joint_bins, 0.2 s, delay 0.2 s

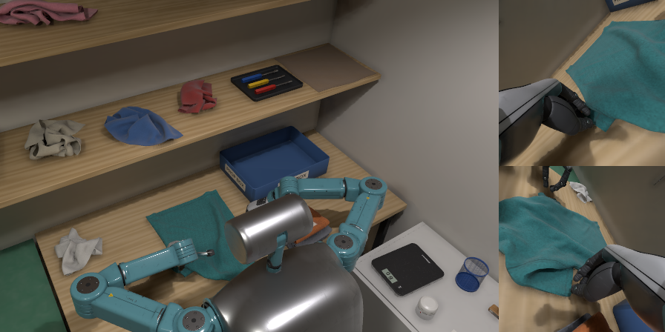R joints 100 67 -91 125 78 -52 16, 476 -201 50, 0 0 -100, 70 71 0, 6, tips 15 37 124, 21 57 126, 4 57 125. L joints 101 43 -93 137 49 -89 91, 453 127 52, 0 0 -100, -100 6 0, 6, tips 15 -37 125, 21 -57 125, 4 -58 126. Torso joints 208. Base. Camera -444 472 1311, 63 -43 -65, -53 -84 4

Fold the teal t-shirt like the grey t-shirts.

127 128 127 128 125 129 129 16 128 128 128 128 128 128 128 128 128 126 124 128 127 127 124 134 18 128 128 128 128 128 128 128 128 128 128 128 128 128
